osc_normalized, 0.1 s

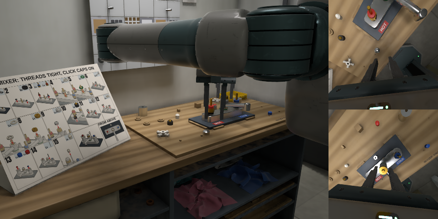R 589 -161 118, 1 0 -100, -73 -68 -1, 42. L 461 10 96, -1 0 -100, -67 -74 0, 41. Base. Camera -225 639 398, 81 -50 -29, -53 -85 0

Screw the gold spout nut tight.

[0.004, -0.001, 0.000, -0.004, 0.005, 0.315, 0.34, 0.000, 0.000, 0.000, 0.000, 0.000, 0.000, 0.37, 0.000, 0.000, 0.000]
